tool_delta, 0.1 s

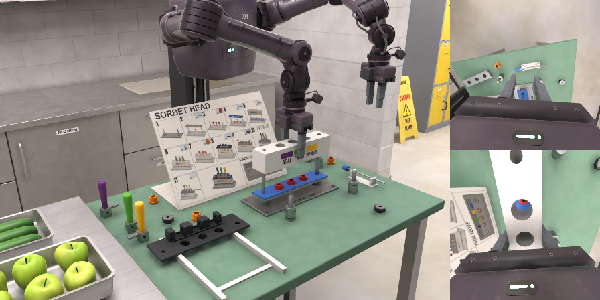R 190 455 1185, 0 100 0, 58 0 -82, 56. L 465 351 1319, 0 100 0, 34 0 -94, 36. Base. Camera 604, -1 36 93, 100 2 0

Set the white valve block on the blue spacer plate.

R499501523500500500486 L500500500500500500500 B500500500
